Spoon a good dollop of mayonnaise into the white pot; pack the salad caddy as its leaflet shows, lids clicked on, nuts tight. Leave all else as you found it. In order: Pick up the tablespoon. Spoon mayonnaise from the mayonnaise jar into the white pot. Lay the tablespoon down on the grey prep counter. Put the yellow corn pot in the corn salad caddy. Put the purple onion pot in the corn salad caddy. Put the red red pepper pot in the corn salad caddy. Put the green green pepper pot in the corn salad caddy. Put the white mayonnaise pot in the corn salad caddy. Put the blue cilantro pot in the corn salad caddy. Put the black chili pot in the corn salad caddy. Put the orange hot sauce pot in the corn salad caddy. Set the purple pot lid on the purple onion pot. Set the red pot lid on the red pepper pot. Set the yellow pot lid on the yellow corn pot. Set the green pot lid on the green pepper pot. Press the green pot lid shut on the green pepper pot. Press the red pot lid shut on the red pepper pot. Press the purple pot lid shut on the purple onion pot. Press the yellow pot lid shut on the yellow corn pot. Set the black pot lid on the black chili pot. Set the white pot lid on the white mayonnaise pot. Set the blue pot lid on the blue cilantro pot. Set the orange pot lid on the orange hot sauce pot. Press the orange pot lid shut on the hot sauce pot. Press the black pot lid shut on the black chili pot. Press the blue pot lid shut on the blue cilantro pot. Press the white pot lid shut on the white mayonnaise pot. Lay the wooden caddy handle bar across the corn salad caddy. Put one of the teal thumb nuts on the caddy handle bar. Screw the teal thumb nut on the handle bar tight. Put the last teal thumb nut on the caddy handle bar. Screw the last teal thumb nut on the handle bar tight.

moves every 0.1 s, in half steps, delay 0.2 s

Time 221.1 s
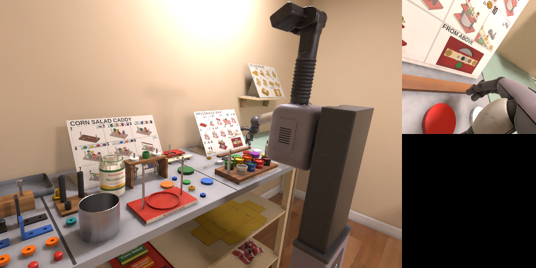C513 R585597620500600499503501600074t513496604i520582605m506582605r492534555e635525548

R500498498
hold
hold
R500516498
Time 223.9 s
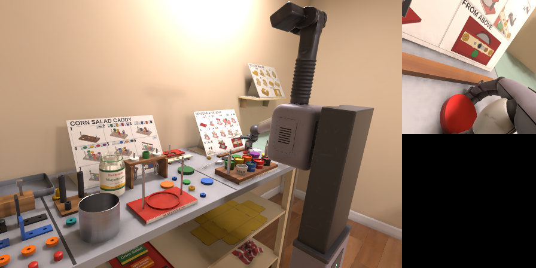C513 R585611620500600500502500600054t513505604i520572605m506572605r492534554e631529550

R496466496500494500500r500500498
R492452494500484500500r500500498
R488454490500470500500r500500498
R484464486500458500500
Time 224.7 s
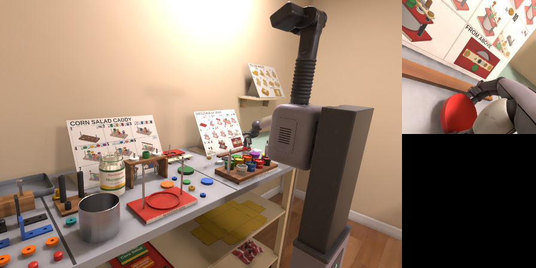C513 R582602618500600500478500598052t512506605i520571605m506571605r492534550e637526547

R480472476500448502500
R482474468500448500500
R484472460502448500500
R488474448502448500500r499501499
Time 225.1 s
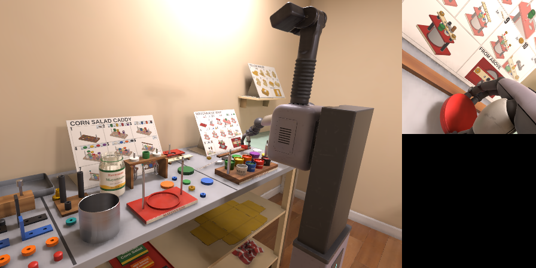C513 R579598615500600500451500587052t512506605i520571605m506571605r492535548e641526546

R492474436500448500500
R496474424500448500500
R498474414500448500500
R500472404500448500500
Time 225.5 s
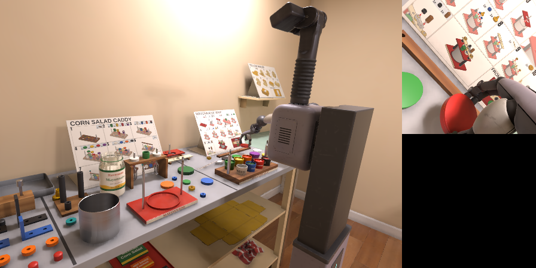C513 R577594607500600500428500570052t512506605i520571605m506571605r491536547e647527543

R504474392500448500500
R508474380500448500500
R510474370500448500500
R512474360498448500500
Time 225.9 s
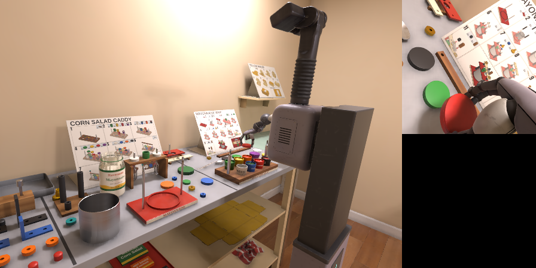C513 R577590592500600500411500547052t512506605i520571605m506571605r491536546e656531536

R514474354498448500500
R516476350498448498500
R516474350500450500500t503528496
R516478352500450500500
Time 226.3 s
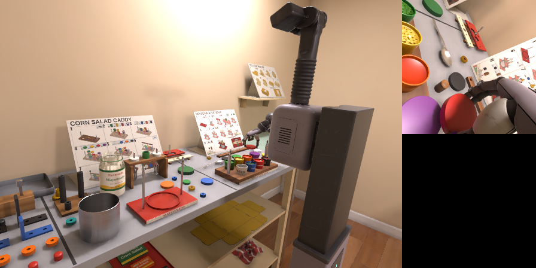C513 R579586567499600500401499516052t512506605i520571605m506571605r491536546e665537526

R516486354500450500500
R514506378498458498500
R510530418498472498500
R504540458
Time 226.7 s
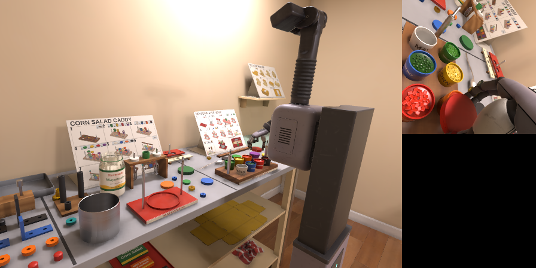C513 R582583546499600501400499492052t513506605i520571605m506571605r491536546e671543516

R500532484
R498516494
hold
hold
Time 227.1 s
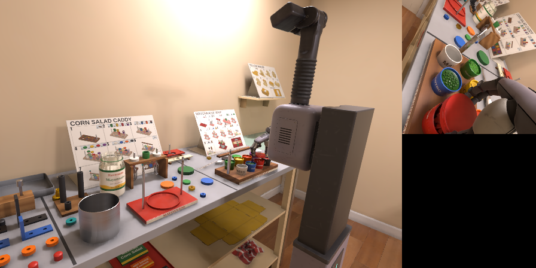C513 R583588539500600500401500483052t513506605i520571605m506571605r491536546e672543515

hold
hold
hold
R496500502
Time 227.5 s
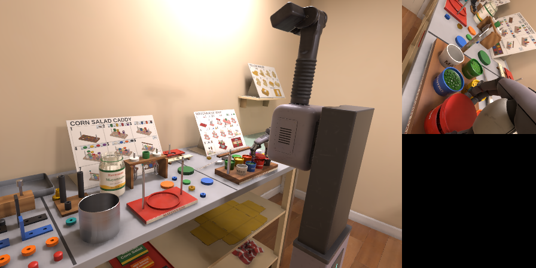C513 R583589539500600500401500483052t513506605i520571605m506571605r491536546e672543515

hold
hold
hold
hold
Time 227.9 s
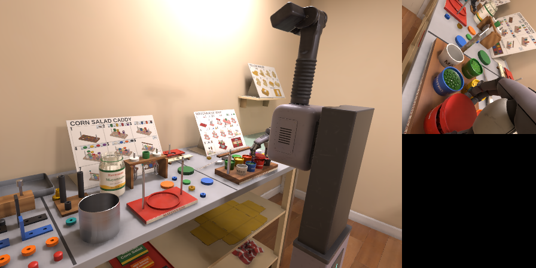C513 R582589539500600500401500483052t513506605i520571605m506571605r491536546e672543515

R500508498
R500518498498498500500
R500524500
R500526500
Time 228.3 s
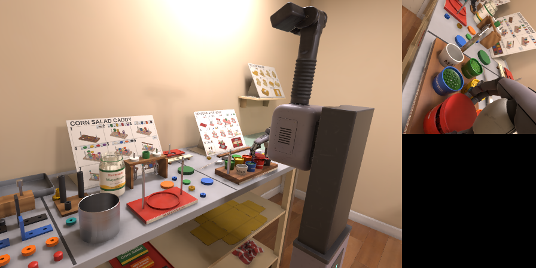C513 R582590539500600500402500483052t513506605i520571605m506571605r491536546e672543515

R500524500
R498522498
R498514498
hold
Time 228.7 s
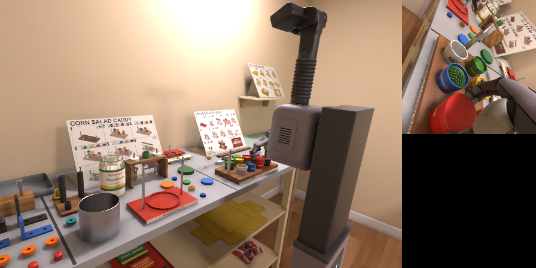C513 R583594539500600499402499482052t513506605i520571605m506571605r491536546e672543515

Rt501528496i498486499
hold
hold
Rt500514499i499493500m500493499
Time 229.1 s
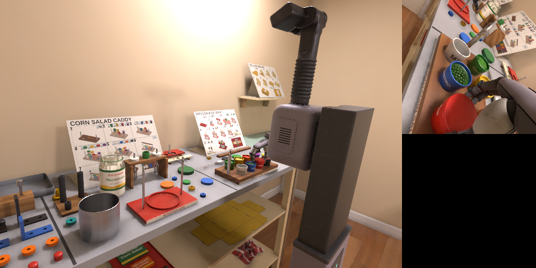C513 R583595539500600499402499482052t513506605i520571605m505571605r491536546e672542516

Rt501500500i501500500m500499500
Rt500498500i500501500m500501500
Rt500498500i500503500m500503500
Rt500497500i500504500m500504500
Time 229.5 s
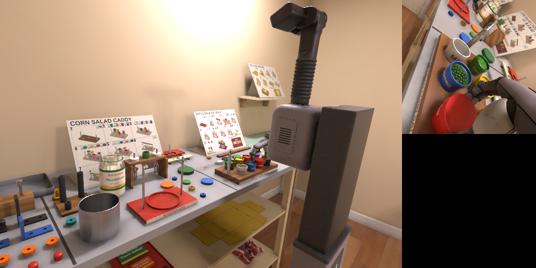C513 R583595539500600499402499482055t513504605i520572605m505571605r491536546e672542516

Rt500493500i500508500m500509500r500499502
Ri500509500m500509500r501498505
Ri500506500r501498507
Rt499499500
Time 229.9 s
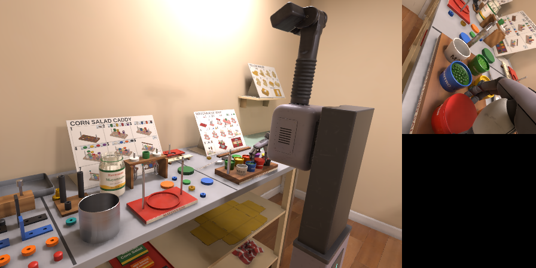C513 R583595539500600499402499482070t513497605i520580606m505580605r491535549e672542516

Rr500500504
R498486500
R498462500
R500428504500502500500r500500501
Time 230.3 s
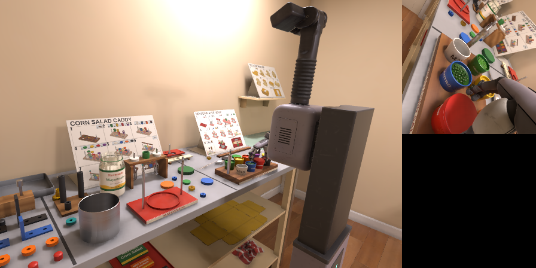C513 R583595539500600499402499482074t513496605i520583605m505583605r492534554e672542516

R504396512500504500500
R514386536500508500500
R528398566500512500500
R540424594500516498500
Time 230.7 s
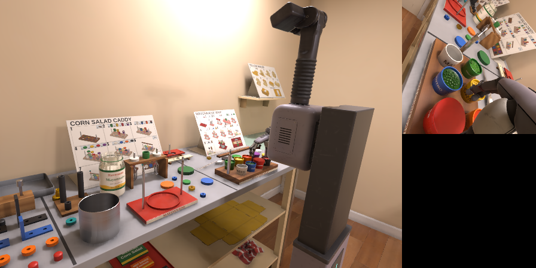C513 R583583540499600499401499483074t512496605i520583605m505583605r492534555e672543515

R550454614500520498500
R554478626500522498500
R556492632500524500500
R558496634502524500500
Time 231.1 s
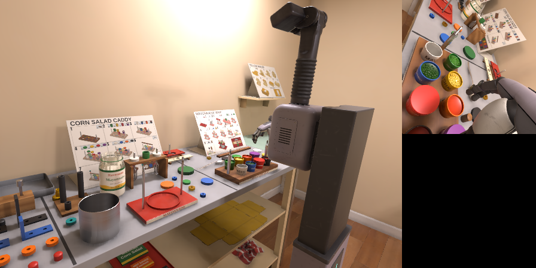C513 R591572558500600499400500494074t512496605i520583605m505583605r492534555e671542518

R558498634502524500500
R558500634502524498500
R558500632502524498500
R558502632502524498500
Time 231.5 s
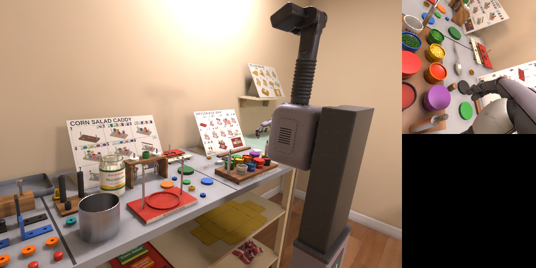C513 R601571579499600499400499507074t512496605i520583605m505583605r492534555e668539523

R558506632502526498500
R554524626502524498500
R550552614502522498500
R540584590504516498500
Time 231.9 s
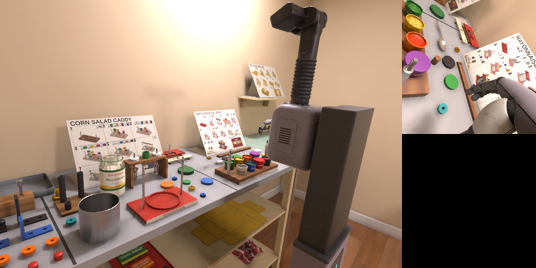C513 R609572598499600498402500519074t512496605i520583605m505583605r492534555e661533531

R528610562504512498500
R516616534
R508602514
R504572504
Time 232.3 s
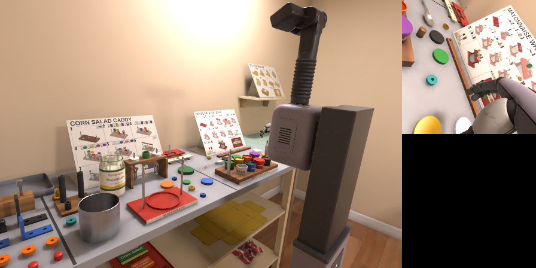C513 R615585612500600499404500527074t512496605i520583605m505583605r492534555e653530538

R500540498
hold
hold
hold
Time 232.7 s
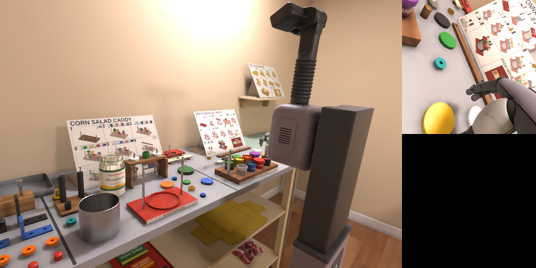C513 R616597614500600500404500528074t512496605i520583606m505583605r492534555e651530540

R500498498
R500502498
R498516498
R496534498
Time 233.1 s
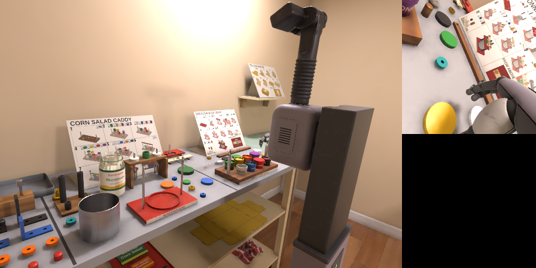C513 R616597613500600500404500528074t512496605i520583606m505583605r492534555e651531540

R496550498
R496558498
R498556498
R498548498
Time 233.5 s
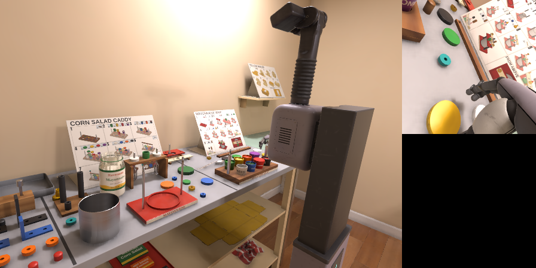C513 R616603613500600500404500528074t512496605i520583606m505583605r492534555e648532542

R498532498
hold
hold
hold
